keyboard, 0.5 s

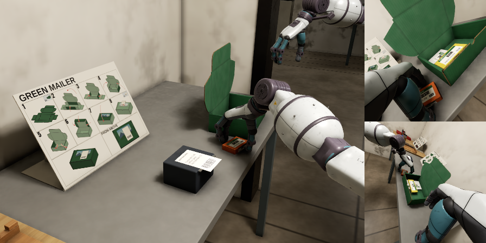R 458 372 1461, -1 100 2, -92 0 -39, 80, tips 21 8 153, 29 109 155, 6 108 154. L 194 571 1078, -3 100 3, 75 4 -66, 81, tips 21 -7 153, 29 -108 155, 6 -108 154. Base. Camera 596, 0 42 91, 100 0 0

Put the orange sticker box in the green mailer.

L> f5 x1
